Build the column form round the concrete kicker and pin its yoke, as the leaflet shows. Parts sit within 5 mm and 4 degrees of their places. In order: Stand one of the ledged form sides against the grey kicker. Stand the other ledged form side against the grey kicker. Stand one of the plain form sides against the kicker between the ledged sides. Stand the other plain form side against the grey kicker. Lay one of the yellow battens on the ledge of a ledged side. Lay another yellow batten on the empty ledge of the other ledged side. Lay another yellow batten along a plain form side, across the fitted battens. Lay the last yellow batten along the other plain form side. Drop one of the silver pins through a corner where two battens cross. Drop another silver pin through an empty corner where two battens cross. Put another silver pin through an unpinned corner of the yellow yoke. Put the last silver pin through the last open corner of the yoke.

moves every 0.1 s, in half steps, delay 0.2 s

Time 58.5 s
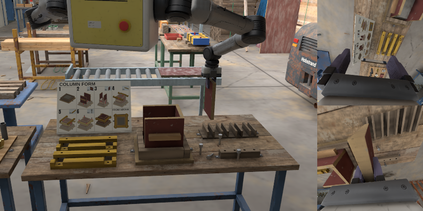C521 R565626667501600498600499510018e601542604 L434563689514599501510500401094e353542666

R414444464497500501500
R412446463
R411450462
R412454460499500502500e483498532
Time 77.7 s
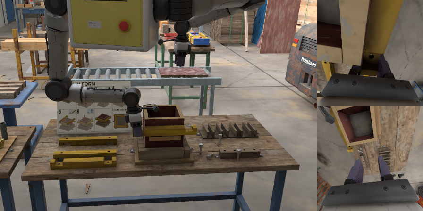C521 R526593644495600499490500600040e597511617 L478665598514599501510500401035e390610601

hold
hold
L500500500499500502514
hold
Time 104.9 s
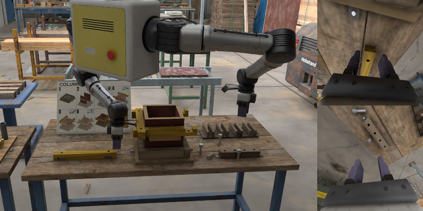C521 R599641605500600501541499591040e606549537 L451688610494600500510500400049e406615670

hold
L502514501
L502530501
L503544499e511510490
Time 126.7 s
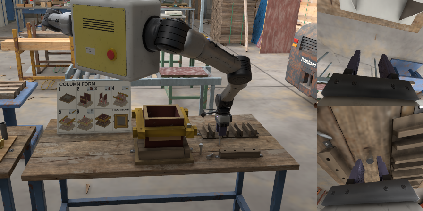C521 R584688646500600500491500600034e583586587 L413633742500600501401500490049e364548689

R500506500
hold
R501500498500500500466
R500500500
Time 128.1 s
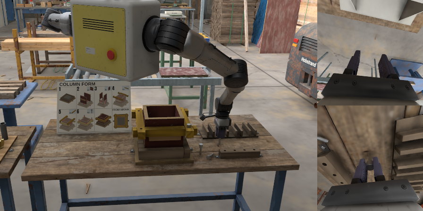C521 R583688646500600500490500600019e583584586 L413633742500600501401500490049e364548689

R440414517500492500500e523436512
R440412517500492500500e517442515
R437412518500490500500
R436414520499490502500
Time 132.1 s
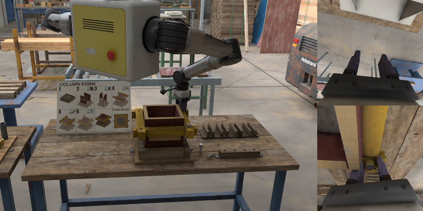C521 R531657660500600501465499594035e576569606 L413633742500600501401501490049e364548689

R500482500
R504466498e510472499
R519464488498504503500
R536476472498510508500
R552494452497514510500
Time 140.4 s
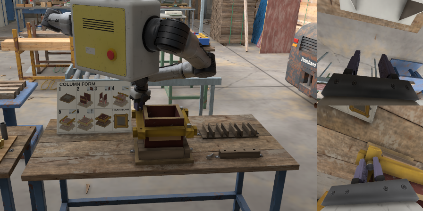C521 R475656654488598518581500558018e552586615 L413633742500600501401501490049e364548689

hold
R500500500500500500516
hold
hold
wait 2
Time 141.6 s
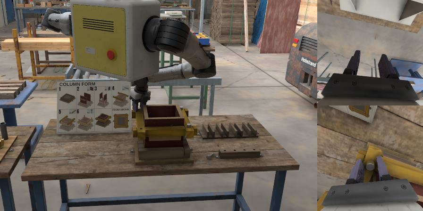C521 R475656654488598518581500558034e553586615 L413633742500600501400501490049e364548689

R517440487498504499500
R542456481496514500500
R567476475495522501500
R590490471492528502500
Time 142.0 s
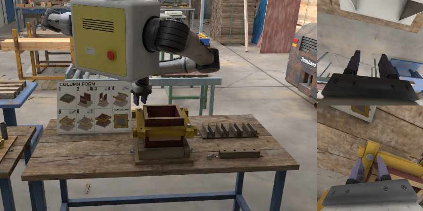C521 R478644652489598518583500556034e560579615 L413633742500600501401501490049e364548689

R599494472490530501497e577486444
R603494469490530501500e575482438
R601496468492528502500e572482432
R602500466492528502500e568484427
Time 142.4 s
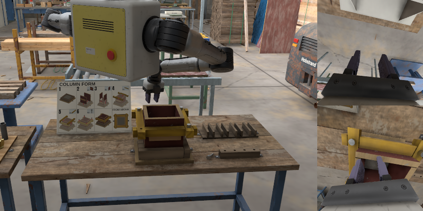C521 R498641646491599514593503538034e576576602 L413633742501600501401501490049e364548689

R602504466492528502500e562484425
R601506465492526502500
R600510463493526500500
R598516459493526500500
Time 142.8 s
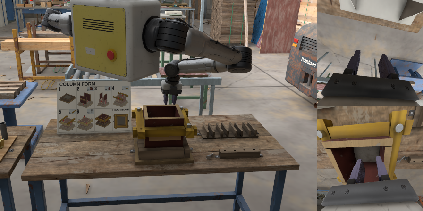C521 R520641638491599510598507517031e590573586 L413633742500600501401501490049e364548689

R594524457493526500500
R591532455492526502500e528494423
R584542450492528502500e522496429
R575552450493528500500
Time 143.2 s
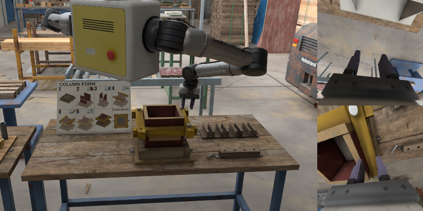C521 R541646629492600506600508497031e598571568 L413633742501600501401501490049e364548689

R567564447493528500500
R553574448492526502500
R542582451492528502500
R529590457493528500500
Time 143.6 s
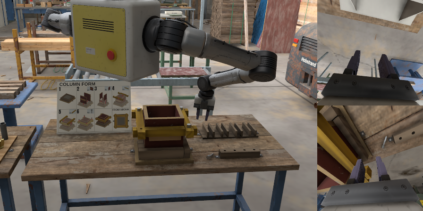C521 R557658618492600502597509475031e599574555 L413633742500600501401501490049e364548689

R517596461493528500500e484542492
R506596466492528502500e479546504
R501592475492528502500e474548508
R498572485493522500500
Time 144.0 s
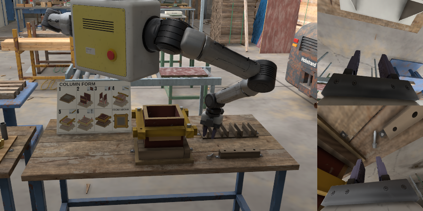C521 R563678608490599497589508455031e596584552 L413634742500600501401500490049e364548689

R495548492496514500500
R498524499498508499500
hold
hold
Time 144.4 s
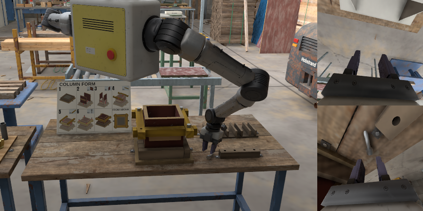C521 R562692605489599494581506442031e592590554 L413633742500600501401500490049e364548689

R500498500
R500502500
R501518498500498500500
R499534497499496502500
R497538498499496502500
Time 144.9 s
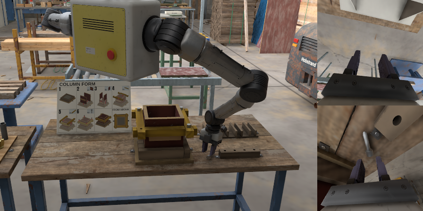C521 R562693606489599494581506442031e591591554 L413633742500600501400501490049e364548689

R496534500
R498520499
hold
R500500500
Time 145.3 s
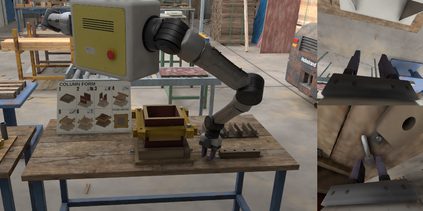C521 R562700605488599494582506444031e588595556 L413633742500600501401500490049e364548689

R500500500501500498469
hold
hold
hold
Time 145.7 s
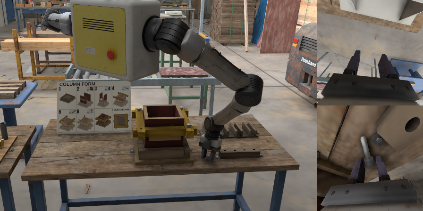C521 R562701605489599494582506444031e588595556 L413633742500600501401501490049e364548689

hold
hold
hold
hold
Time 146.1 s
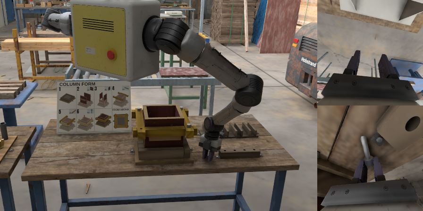C521 R562701605489599494582506444019e588595556 L413633742500600501401501490049e364548689

R500488500500504504500
R498472499501508510500
R500454500502514515500
R498444499501522522500e525468471
R498438496501526526500e526464462
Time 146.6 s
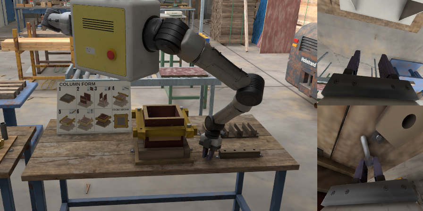C521 R561697605484599495580510440018e591593552 L413633742500600501401501490049e364548689

R498434496502526527500e523466455
R498434492504526528500e519468450
R498436492504526528500
R497434489502526527500
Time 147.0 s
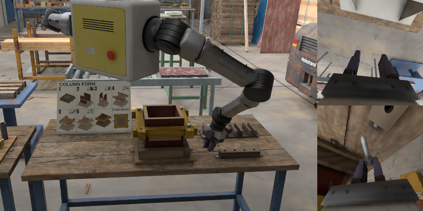C521 R561683604465594501564524427018e596585543 L413633742500600501401501490049e364548689

R497434486502526527500
R495436485502528527500
R493440484501528529500
R487442483501526529500
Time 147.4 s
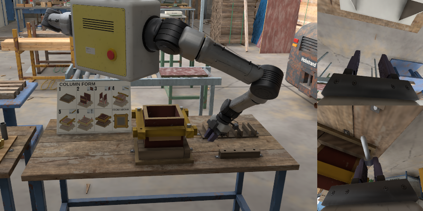C521 R561669602448585512541537417018e598579531 L413633742500600501401501490049e364548689

R484442483504526528500
R478446482504526528500
R473450483502526527500
R463454484502526527500
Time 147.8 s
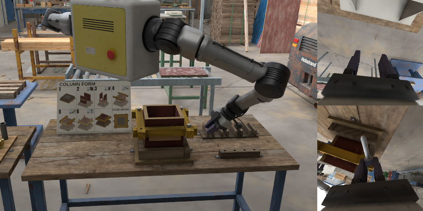C521 R558656598436572526515545412018e597574519 L413633742500600501401501490049e364548689

R456458487502526527500
R448464489502526527500
R442468491502526527500
R433472494504528528500
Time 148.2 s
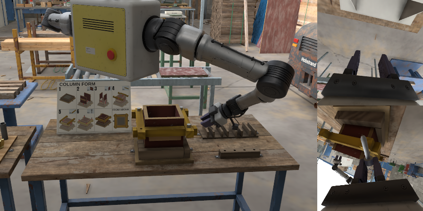C521 R549646595429558540488546412018e596571510 L413633742500600501401501490049e364548689

R427476497504528528500
R420480500502526527500
R415484502502526527500
R411486504504526528500
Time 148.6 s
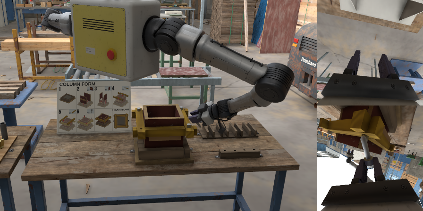C521 R534640594429542556461543418018e592575505 L413633742500600501401501490049e364548689

R407490507502526527500
R404492507502526527500
R405494510502528527500e401596451
R405496510501528529500e374596445
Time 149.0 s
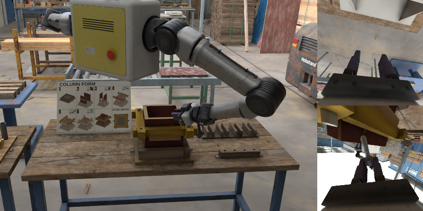C521 R514638595434527570438533429018e581590500 L413633742500600501401501490049e364548689

R406500508501526529500e357586446
R412502510504526528500
R419502509502528527500
R435504507501526526500
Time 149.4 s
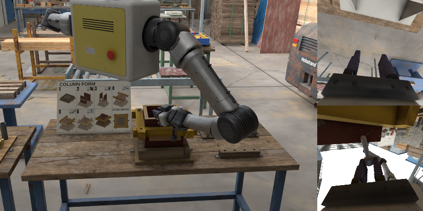C521 R494637598446512583419519444018e551609488 L413633742500600501401501490049e364548689

R453506504502524524500
R476510502503518518500
R490512501500512512500
Re464500494
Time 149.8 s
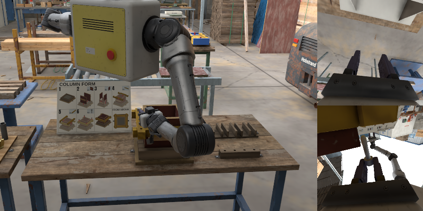C521 R482638599461502592408503461018e520614481 L413633742500600501400501490049e364548689

hold
hold
hold
R500502500
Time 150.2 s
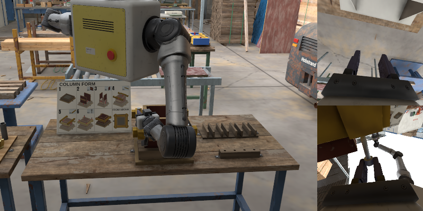C521 R481639599464501593407500464018e515614480 L413633742500600501401500490049e364548689

R498506499
R498510499
R500514500
R500518500
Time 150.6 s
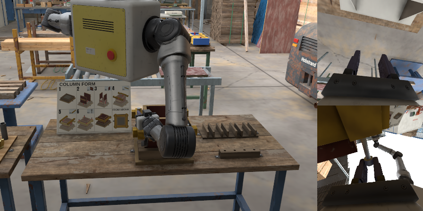C521 R481640599464501593407500464018e515614480 L413633742500600501401501490049e364548689

R500522500
R500526500
R500530500e490506508
R500532500e489506510
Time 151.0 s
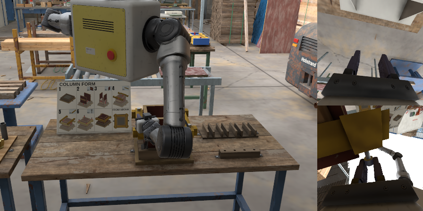C521 R481645599464501593407500464018e512615481 L413633742500600501401501490049e364548689

R500530500e488508509
R500524500e490506508
R500516500e494504506
R500508500e498502503
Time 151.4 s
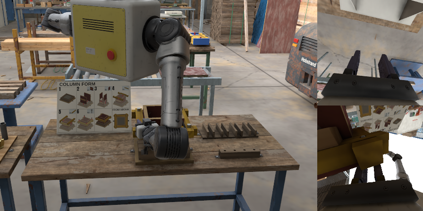C521 R481652599464501593407500464018e510616483 L413634742500600501400500490049e364548689

Re499502502
R500500500
hold
R500500500500500500516
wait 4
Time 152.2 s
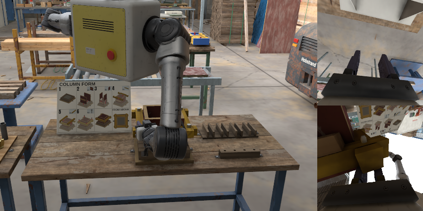C521 R481653599464501593407500464018e509616483 L413633742500600501400501490049e364548689

hold
hold
hold
R506500483
